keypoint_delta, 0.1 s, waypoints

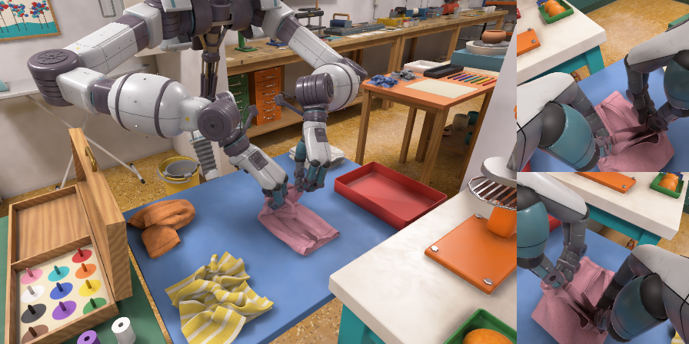R 16 489 683, 10 94 31, 68 16 -71, 0, tips 21 53 151, 25 70 155, 6 66 153. L 93 476 724, -32 95 3, -38 -16 91, 0, tips 22 -52 151, 25 -70 154, 6 -66 152. Base. Camera 585, -2 51 86, 100 5 0

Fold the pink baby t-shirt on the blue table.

R515506480496499504496500504t505529486i504475489m501491496 L519513474493496509493498510t503473487i504522491m501507497 B500500500
